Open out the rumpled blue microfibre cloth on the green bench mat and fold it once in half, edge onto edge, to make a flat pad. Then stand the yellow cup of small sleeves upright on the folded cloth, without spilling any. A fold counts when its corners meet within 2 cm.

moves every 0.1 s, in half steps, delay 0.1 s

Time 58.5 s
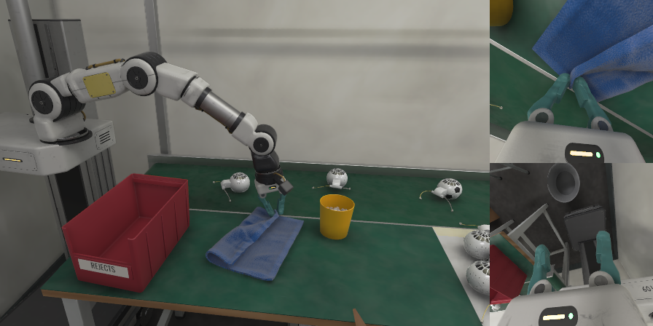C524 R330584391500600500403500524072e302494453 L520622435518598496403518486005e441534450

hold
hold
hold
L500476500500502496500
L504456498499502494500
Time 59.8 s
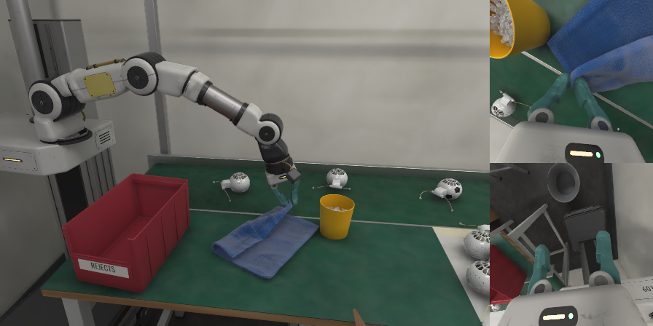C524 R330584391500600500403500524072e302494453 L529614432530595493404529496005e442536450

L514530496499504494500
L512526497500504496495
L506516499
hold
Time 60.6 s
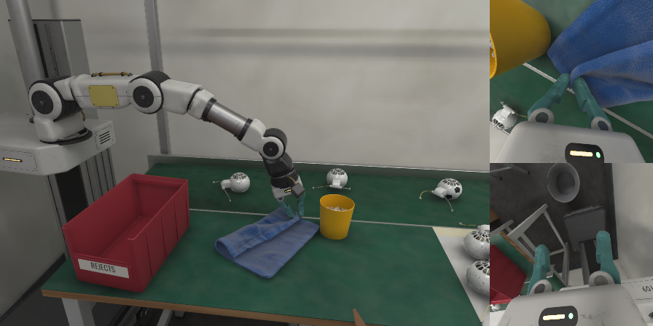C524 R330584391500600500403500524072e302494453 L533622431533594493406533499003e443545450

hold
hold
hold
hold
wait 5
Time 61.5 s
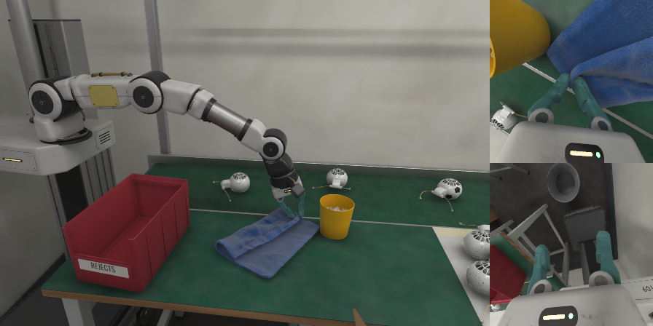C524 R330584391500600500403500524072e302494453 L533622431533594493406533499003e443545450

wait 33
L498498501
L498504501
L498508501
L498510501
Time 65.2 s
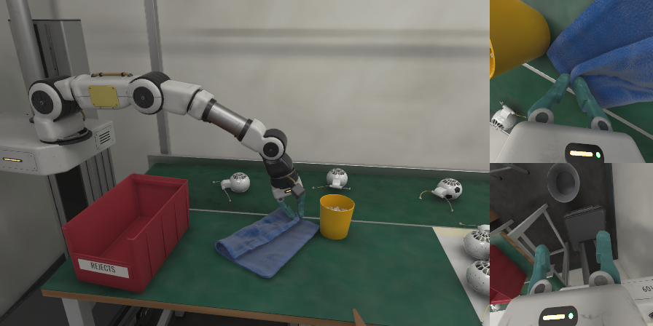C524 R330584391500600500403500524072e302494453 L533622431533594493406533499003e444546450

L498508501
L496510502
L496508502
L498498501
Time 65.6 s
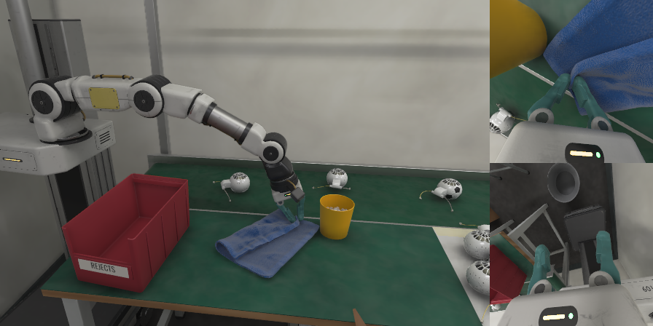C524 R330584391500600500403500524072e302494453 L533624431533594493406533499003e444548450

hold
hold
hold
L496498502
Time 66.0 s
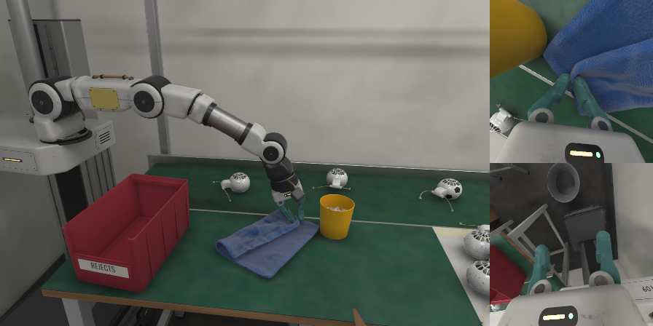C524 R330584391500600500403500524072e302494453 L533624431533594493406533499003e444548450

hold
hold
L479500502500494500500
L461500501500488500500
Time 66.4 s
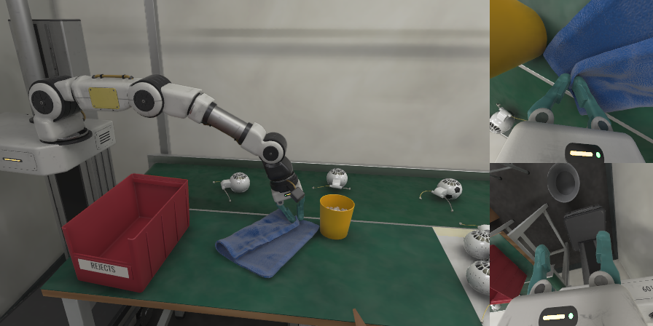C524 R330584391500600500403500524072e302494453 L533624431533594493406533498003e443545449

L450498500500486500500
L450498500500484500500
L450500500500484500500
L452500501501484502500
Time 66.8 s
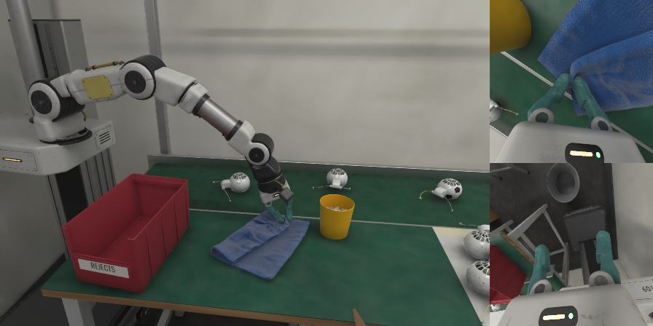C524 R330584391500600500403500524072e302494453 L524624431534594496406534490003e441535447

L454500500499486503500
L459500500501488502500
L474498500500492500500
hold
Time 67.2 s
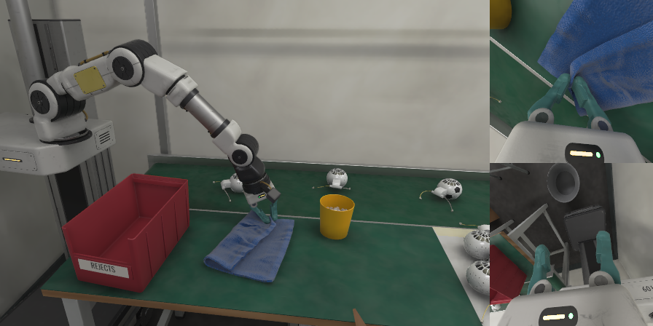C524 R330584391500600500403500524072e302494453 L515624431534594499408533481003e437527443

hold
hold
hold
L501494497497500512500
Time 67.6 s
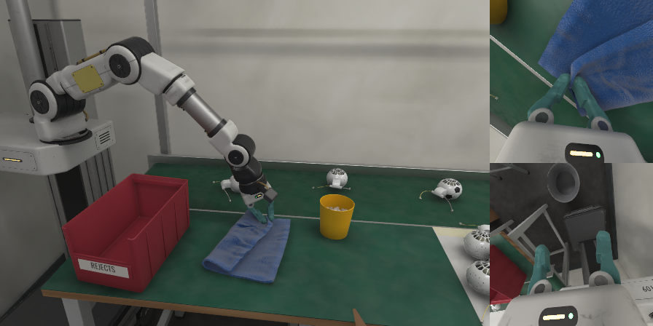C524 R330584391500600500403500524072e302494453 L514624431534594500408533479003e436526442

L504488494495500524500
L509486492493498525500
L512488488493498520500
L513494486494498511500
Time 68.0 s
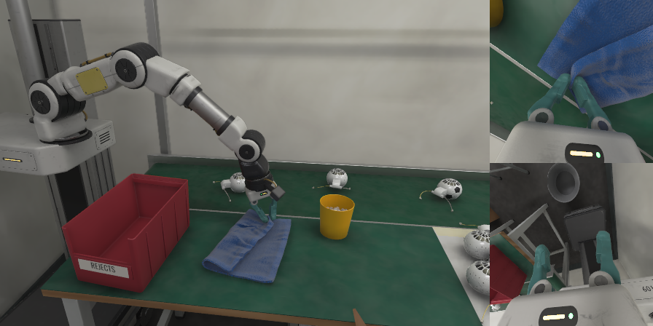C524 R330584391500600500403500524072e302494453 L515623429522597497405521478003e439530445

L514500481496498502500
L508502488497498499500
L503500497
hold
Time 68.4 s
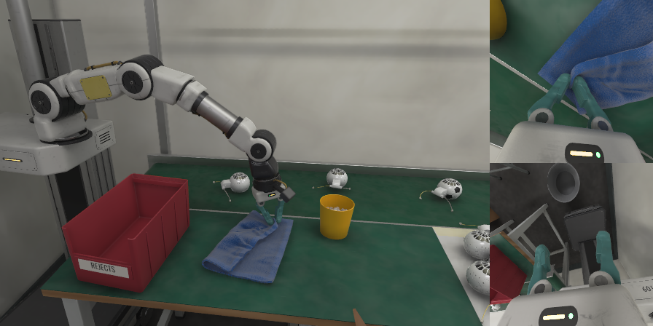C524 R330584391500600500403500524072e302494453 L518623426518598495404516476003e440536445

hold
hold
L498498501500500500512
hold
hold
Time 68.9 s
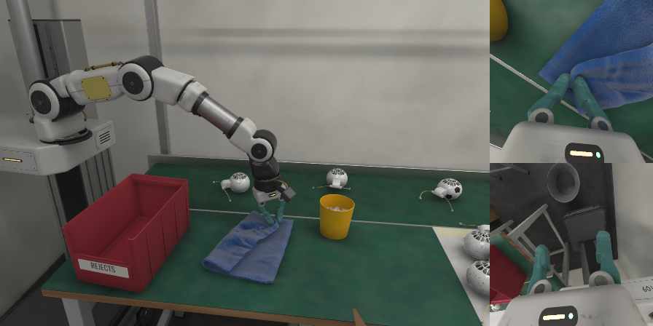C524 R330584391500600500403500524072e302494453 L518623426518598495404516476003e441536445

hold
hold
hold
L504496505499500498500
L518496507499500494500
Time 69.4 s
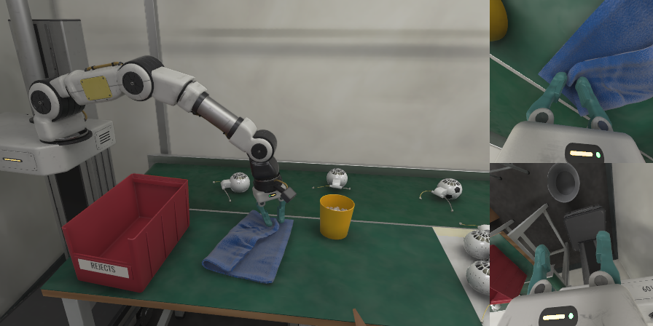C524 R330584391500600500403500524072e302494453 L518623426518598495404516476015e441536445

L532492508499500492500
L534486509497500493500
L527472506497500493500
L515452500499500492500
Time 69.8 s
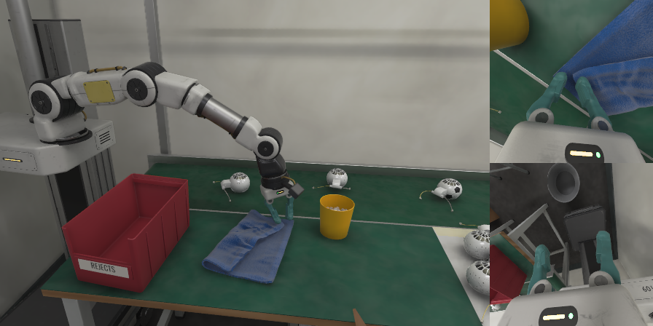C524 R330584391500600500403500524072e302494453 L525621427522597494405520476015e442540447

L502442495499494492500
L488456488496484495500
L481472480495472498500
L476484473495466498500
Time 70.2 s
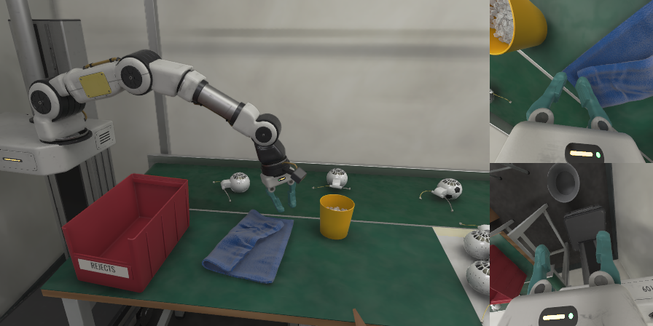C524 R330584391500600500403500524072e302494453 L525612425527596493408524468015e440533446

L471488469496464500500
L469492468494464501500
L467492468494464501500
L467492468493462499500
